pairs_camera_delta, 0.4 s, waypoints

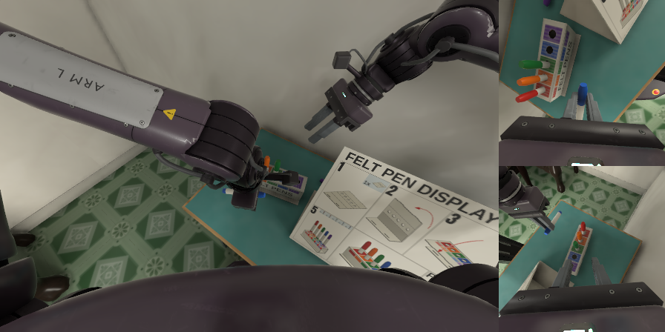R 162 -88 441, -54 50 68, -2 -81 59, 38. L 12 74 463, 14 38 91, -19 92 -35, 16. Base. Camera 535, 0 -59 -81

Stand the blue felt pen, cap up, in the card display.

R: position x=+0 y=+0 z=+0 | L: position x=+49 y=-50 z=-11 rotation rx=+4.6 ry=+7.8 rz=-23.5 grip=-16 | base forward=+0 left=+0 turn_left=+0.0
